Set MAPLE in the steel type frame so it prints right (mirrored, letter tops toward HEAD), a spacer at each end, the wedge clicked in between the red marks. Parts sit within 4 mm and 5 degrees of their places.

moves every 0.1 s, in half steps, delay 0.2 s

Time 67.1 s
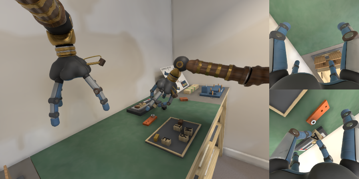C514 R523571445453583529433444549030t500475678i619500676m500525678r377500675e642527366 L440536363501600509594502466195t500610679i610500679m500390679r390500679e476455259

R476502605480506480500
R479502593477506477500
R481504583478504475500e413450619
R484506576478504475500e413440613
R487510571480506476500e410432600
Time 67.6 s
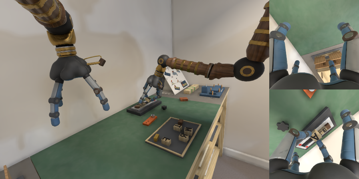C514 R516573475466592518430463561030t500475678i618500677m500525678r376500674e619521394 L440536363501600509594502466195t500610679i610500679m500390679r390500679e476455259

R485514555481504479500
R490520542486504481500
R497524523493504490500
R500526504499502497500
R503516497
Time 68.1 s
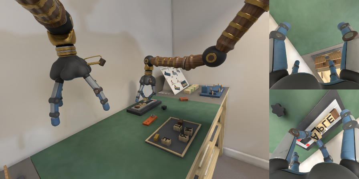C514 R512577492487599501427490568030t500475678i617500677m500525678r376500674e598505419 L441536363501600509594502466195t500610679i610500679m500390679r390500679e476455259

hold
hold
hold
hold
hold
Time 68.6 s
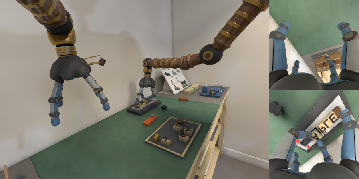C514 R512581493488599500428492569030t500475678i617500677m500525678r376500674e596503421 L441536363501600509594502466195t500610679i610500679m500390679r390500679e476455258

hold
R503496497
hold
hold
R501498498
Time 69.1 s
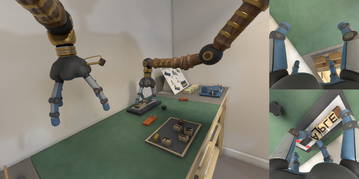C514 R512581493488599500428491569030t500475678i617500677m500525678r376500674e597503420 L441536363501600509594502466195t500610679i610500679m500390679r390500679e476455258

R501500498
R501502498
R503502499
R503502499
R503502497i499500500m501480489
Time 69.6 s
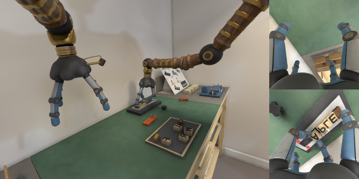C514 R512582493488599500428491569030t500475678i617500677m500525678r376500674e596503421 L441536363501600509594502466195t500610679i610500679m500390679r390500679e476455259

R504502495
R502502496497498497500
R499504497492498492500
R496506498491500492500
R496506498494500493500
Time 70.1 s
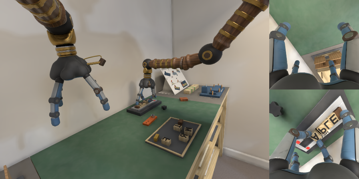C514 R512583493491600498427495568030t500475678i616500677m500525678r376500674e594501422 L441536363501600509594502466195t500610679i610500679m500390679r390500679e476455258

R497502497
R498500495
R500496496500500500500
hold
hold
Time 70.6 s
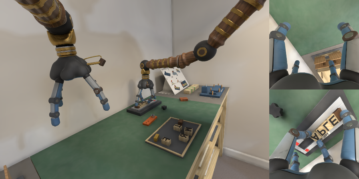C514 R511585492494600495427499568030t500475678i616500677m501525678r376500674e591498425 L441536363501600509594502466195t500610679i610500679m500390679r390500679e476455258

Rt500513493i499500500
Rt500506497m500490496r498500499
R504496500t500500499i501500500m500500501r499500500
Rt500499500i501500500m500501500
Rt500499500m500501499
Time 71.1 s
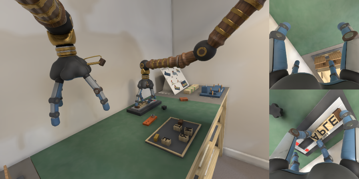C514 R511584492495600495427500568032t500474678i616500677m501526679r376500674e591498425 L441536363501600509594502466195t500610679i610500679m500390679r390500679e476455258

Rt500498500m500502499r501500500
R503496499t500497500i503500498m500503500r498500499
R503486499t500495500i516500491m500505500r488500492
R503474497500496500500i517500490r486500490
R506468487503476503500i516500490r491500494
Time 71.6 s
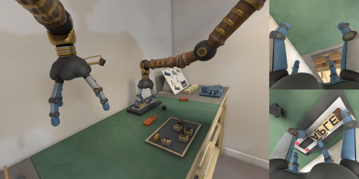C514 R511583492494600495427499568040t500470678i621500674m501530679r372500672e591498425 L441536363501600509594502466195t500610679i610500679m500390679r390500679e476455258

R511470474508454508500i514500490r488500490
R521476452512438507500i511500492
R529480434518430510500i509500493r492500493
R533484420519426511500r495500496
R539488406522420510500
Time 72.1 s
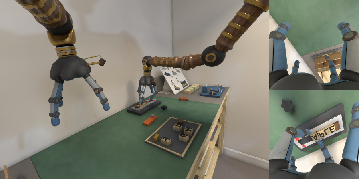C514 R514576485490600500407491536045t500468678i642500661m501532679r358500661e599505419 L441536363501600509594502466195t500610679i610500679m500390679r390500679e476455258

R543490397525414507500
R544494388527412503500
R544496384529412499500
R547498383527414494500
R548500381525414489500
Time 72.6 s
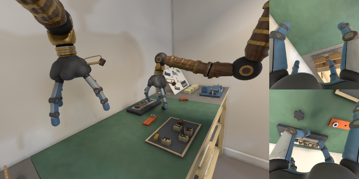C514 R524573459479597511411486457045t500468678i645500658m501532679r354500658e621522394 L441536363501600509594502466195t500610679i610500679m500390679r390500679e476455259

R547502383522414485500
R546506385519414482500
R546508385515414480500
R546508385511414479500
R545510387507410475500
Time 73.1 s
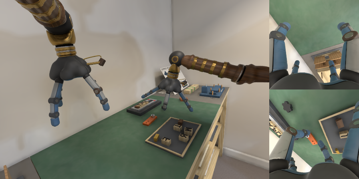C514 R537573428479597514472508404045t500468678i645500658m501532679r354500658e638527367 L441536363501600509594502466195t500610679i610500679m500390679r390500679e476455259

R544514388503408473500
R542520394498406475500
R537524405493408475500
R531526424494416480500
R523528447493432486500e502502501
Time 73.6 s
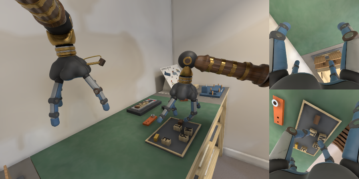C514 R549577397492600506557509418045t500468678i645500658m501532679r354500658e650525356 L440536363501600509594502466195t500610679i610500679m500390679r390500679e476455259

R513530471494454493500e496502498
R507524490497476497500
R503512499498490499500
hold
hold
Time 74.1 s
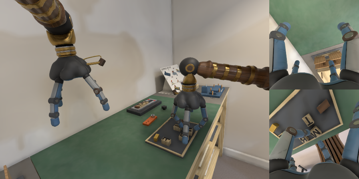C514 R553584387500600500589500454045t500468678i645500658m501532679r354500658e652526355 L440536363501600509594502466195t500610679i610500679m500390679r390500679e476455259

hold
hold
R504500502
hold
R504500502
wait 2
R503514499
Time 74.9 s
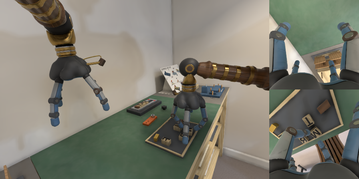C514 R553584387500600500589500454045t500468678i645500658m501532679r354500658e652526355 L440536363501600509594502466195t500610679i610500679m500390679r390500679e476455259

R503528499t500502500m499498500
R503524499500498500500t500504500m499495500
R502510501
R502504501t500504500m500495500
Rt500504500m500495500
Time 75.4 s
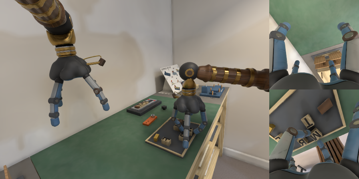C514 R553589387500600500589499455040t500471678i645500658m500530679r354500658e652526355 L440536363501600509594502466195t500610679i610500679m500390679r390500679e476455259

Rt500504500
R504494502t500502499m500495498
R504474502t500507496i495500504m500487493r503500503
R500450504501508503500t500512493i493500506m500480488r508500506
R496432524506540511500t500513493i492500506r509500508
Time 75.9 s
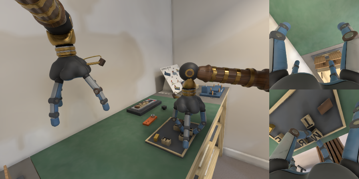C514 R553588387500600500589500455033t500474679i645500658m500526679r354500658e652525355 L440536363501600509594502466195t500610679i610500679m500390679r390500679e476455259

R490426548510572522500t500513493i492500506m500481490r508500506
R483436573513588536500i492500506r508500506
R479452593512592547500i492500505r508500506
R474464609506590551500i492500505r508500505
R471474616500588555500i492500505r507500504e512498499
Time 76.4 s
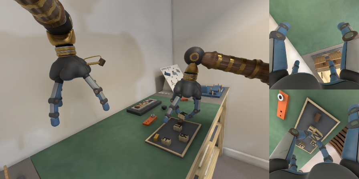C514 R549571400482598512550520416030t500474678i634500667m500524678r367500668e655525352 L440536363501600509594502466195t500610679i610500679m500390679r390500679e476455259

R470480622492584553500i492500505r504500502e501502513
R469484622484580552500i491500505r505500503
R469490626475578546500r506500503
R468494623467576540500
R465496624461576535500i497500501m501482490
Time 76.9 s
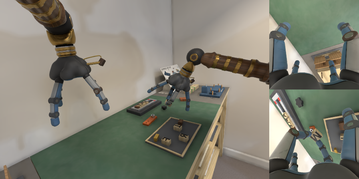C514 R539565432457585530463514408030t500474678i621500675m500524678r376500673e654525351 L441536363501600509594502466195t500610679i610500679m500390679r390500679e476455259

R465500624456574526500i497500501r503500501
R468502619452572516500
R470504613450568509500t500513493m500482490r504500501
R472506604453564503500
R474508595453564497500
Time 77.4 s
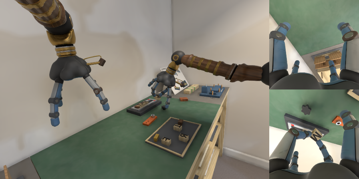C514 R529565465458587527414471459030t500474678i616500677m500524678r382500676e636527374 L440536363501600509594502466195t500610679i610500679m500390679r390500679e476455259

R476510585456562492500
R477514577460560487500
R478518571464558487500
R481524564469560486500
R486534553471562485500
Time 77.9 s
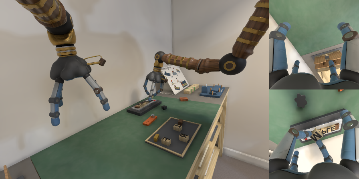C514 R522570490475596509408474528030t500475678i616500677m500524678r385500677e615517407 L441536363501600509594502466195t500610679i610500679m500390679r390500679e476455259

R490538537479554489500
R495538515490532493500
R502530501499512497500
R503512497502502501500
hold
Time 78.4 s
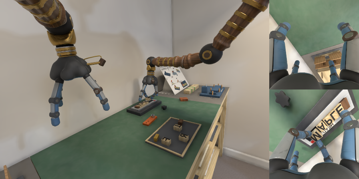C514 R518580500487599497428493569030t500475678i616500677m500524678r385500677e599503424 L441536363501600509594502466195t500610679i610500679m500390679r390500679e476455258

R503498499502500501500
hold
hold
R500502500502500501500
R500504500
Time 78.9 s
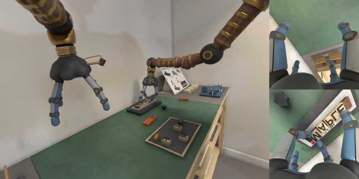C514 R519581500486599498428492569030t500475678i616500677m500524678r385500677e599503424 L441536363501600509594502466195t500610679i610500679m500390679r390500679e476455258

R503504499
R503502497
R504500495
R502502495496500498500
R499504497492500492500
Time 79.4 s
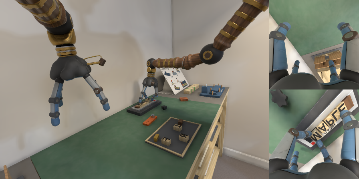C514 R519583500486599498428491569030t500475678i616500677m500524678r385500677e599503423 L441536363501600509594502466195t500610679i610500679m500390679r390500679e476455258

R496506500491498490500
R496506498494498493500
R497502497497500497500
R497498497498500499500
hold
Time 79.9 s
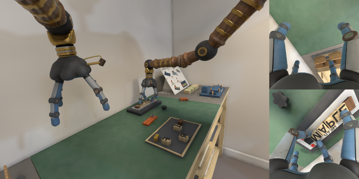C514 R518585499492599492427499569030t500475678i616500677m500524678r385500677e594497428 L440536363501600509594502466195t500610679i610500679m500390679r390500679e476455259

hold
R501498498
hold
hold
R503496499t500507496m500490495
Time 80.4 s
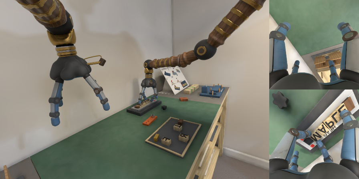C514 R517585499492599492427500569030t500475678i616500677m499524678r385500677e593497429 L441536363501600509594502466195t500610679i610500679m500390679r390500679e476455258

Rt500501500m500499500
Rt500499500m500501500
Rt500499500m500502500
Rt500498499m500502499
R503496499t500498499m500502499
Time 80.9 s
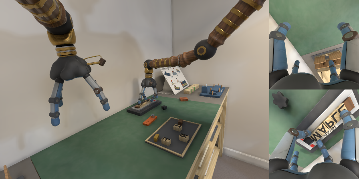C514 R517584499492599492427500569034t500473678i616500677m499526678r385500677e593497429 L441536363501600509594502466195t500610679i610500679m500390679r390500679e476455258

R503486499t500497500i502500499m500504500r498500499
R504474495502500501500i507500497r493500497
R508468486505500504500t500498501i516500491m500503501r482500490
R512468477509502508500t500498501i517500490m500502501r480500488
R518476464515502515500i516500489m500502501r484500490
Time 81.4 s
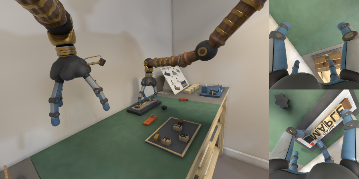C514 R517581499491599493427498569041t500469678i620500675m499530678r381500675e594498428 L441536363501600509594502466195t500610679i610500679m500390679r390500679e476455258

R520482454520500520500i514500490r489500493
R523488447522502520500i511500492r492500494
R526490441523502521500i507500494r493500495
R528492436525502522500i503500497
R531494429523508523500r497500497
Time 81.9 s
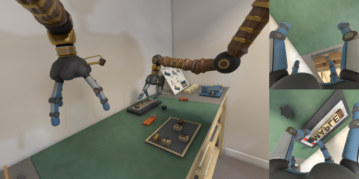C514 R523575487474596512431472567045t500468679i645500658m499532679r357500660e614518403 L441536363501600509594502466195t500610679i610500679m500390679r390500679e476455258

R535496419519518526500
R539496410514526528500i503500497
R542496398505532528500i503500497
R546498391496540524500i503500497
R545502387483546519500i506500495
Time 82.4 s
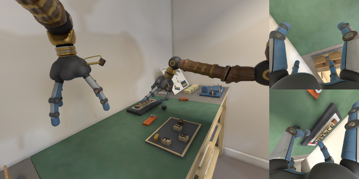C514 R532573465457584533454449572045t500468679i640500663m499532679r354500657e638527372 L441536363501600509594502466195t500610679i610500679m500390679r390500679e476455259

R544506384471550511500i507500494
R546508385462556501500i507500493e523494451
R545512387455560489500i503500497
R544516390446566479500i502500498
R540520399445570471500i503500498
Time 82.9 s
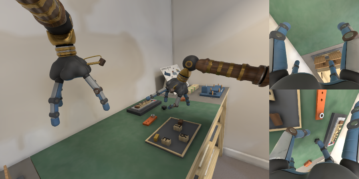C514 R543574437466589530495466594045t500468679i644500659m499532679r354500657e651526355 L441536363501600509594502466195t500610679i610500679m500390679r390500679e476455259

R533528419453568468500i504500496
R524532441465556471500i502500498
R514532467478538481500
R508528486489522491500
R506516496495510496500
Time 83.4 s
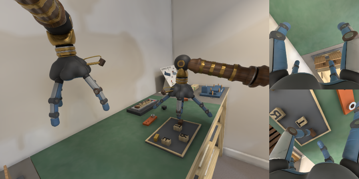C514 R552582413498600502550499587045t500468679i646500657m499532679r354500657e643526360 L440536363501600509594502466195t500610679i610500679m500390679r390500679e476455259

hold
hold
hold
R501502503500502500500
R500506504500504500500
R500518504
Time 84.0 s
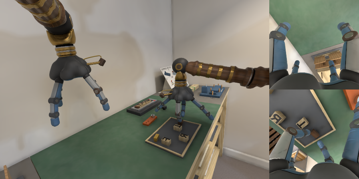C514 R553584413500600500554500584045t500468679i646500657m499532679r354500657e643527361 L441536363501600509594502466195t500610679i610500679m500390679r390500679e476455259

R501526503t500502500m501497500
R504520502t500505500m501495500
R503510499501500503500
R503504499t500505500m500495500
Rt500502500m500498500
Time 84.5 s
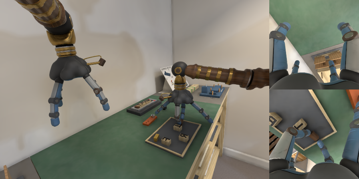C514 R553589414501600500555500583041t500470679i646500657m500530679r354500657e643527362 L440536363501600509594502466195t500610679i610500679m500390679r390500679e476455259

Rt500504498i498500501m500493497r501500502
R502496501t500509495i493500506m500485492r504500504
R502476501t500514492i492500506m500478488r508500506
R503454503502496501500i492500506m500480489r508500506
R497444523511472509500i492500506r508500506
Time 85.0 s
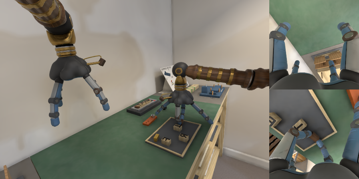C514 R552589413500600500555500583031t500475678i642500661m500525678r356500660e643527361 L440536363501600509594502466195t500610679i610500679m500390679r390500679e476455259

R489444545522448519500i492500505r508500506
R480454570537434525500i492500505r508500505
R475466592547430527500i492500505r508500505
R471476605551432522500i492500505r508500505
R468482613553436519500i492500504r508500505
